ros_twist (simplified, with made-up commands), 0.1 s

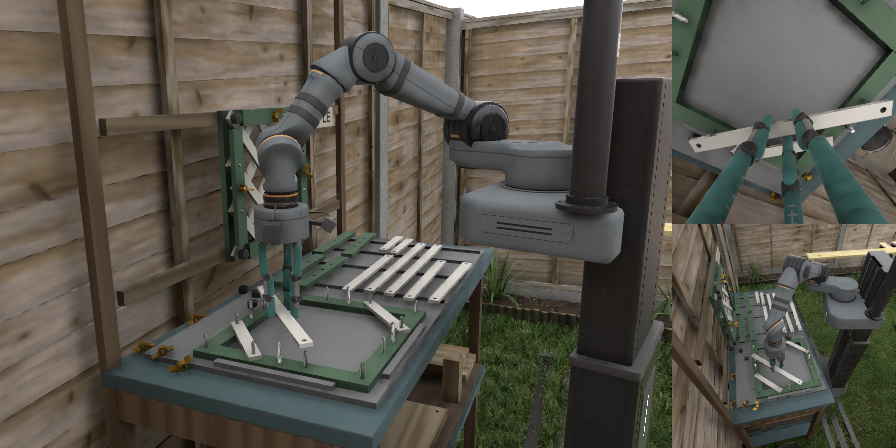R 426 335 80, 0 0 -100, -100 5 0, 35. Base. Camera -268 1095 476, 58 -78 -22, -80 -60 -1

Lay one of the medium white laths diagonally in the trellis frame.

twist: {linear: {x: -0.002, y: -0.005, z: -0.043}, angular: {x: 0.00, y: -0.09, z: 0.09}}
gripper: {position: 0.000}
cmd_vel: {linear: {x: 0.000, y: 0.000}, angular: {z: 0.00}}
